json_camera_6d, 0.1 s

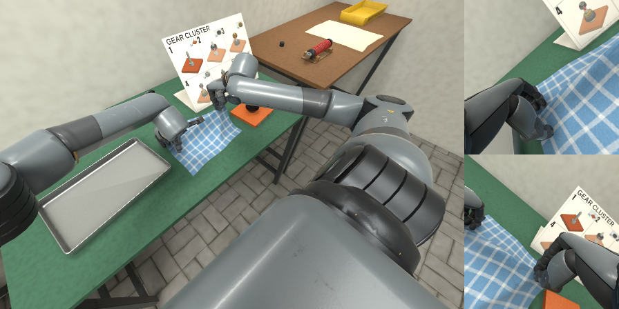R -58 -189 714, -4 55 84, -67 -63 38, 0, tips 17 33 122, 23 42 122, 6 45 123, -13 48 121. L -221 -38 703, -1 59 81, 67 60 -43, 40, tips 16 -15 124, 26 -71 125, 6 -72 125, -15 -70 121. Base. Camera 1378, 0 -60 -80
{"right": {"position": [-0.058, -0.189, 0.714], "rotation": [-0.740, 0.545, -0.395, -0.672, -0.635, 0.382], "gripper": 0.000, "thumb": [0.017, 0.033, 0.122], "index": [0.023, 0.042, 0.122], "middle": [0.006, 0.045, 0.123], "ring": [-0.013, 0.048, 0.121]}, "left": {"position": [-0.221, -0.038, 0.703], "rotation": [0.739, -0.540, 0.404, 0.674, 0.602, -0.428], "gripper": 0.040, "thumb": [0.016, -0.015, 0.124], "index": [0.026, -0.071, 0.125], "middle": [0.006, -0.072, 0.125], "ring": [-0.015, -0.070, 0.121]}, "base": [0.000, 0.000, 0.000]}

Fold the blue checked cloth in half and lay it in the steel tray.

{"right": {"position": [-0.059, -0.189, 0.716], "rotation": [-0.739, 0.545, -0.395, -0.672, -0.635, 0.382], "gripper": 0.000, "thumb": [0.018, 0.041, 0.119], "index": [0.023, 0.037, 0.120], "middle": [0.006, 0.042, 0.122], "ring": [-0.013, 0.048, 0.121]}, "left": {"position": [-0.224, -0.039, 0.708], "rotation": [0.739, -0.538, 0.405, 0.673, 0.608, -0.420], "gripper": 0.024, "thumb": [0.017, -0.017, 0.124], "index": [0.026, -0.066, 0.125], "middle": [0.006, -0.067, 0.125], "ring": [-0.014, -0.064, 0.121]}, "base": [0.000, 0.000, 0.001]}
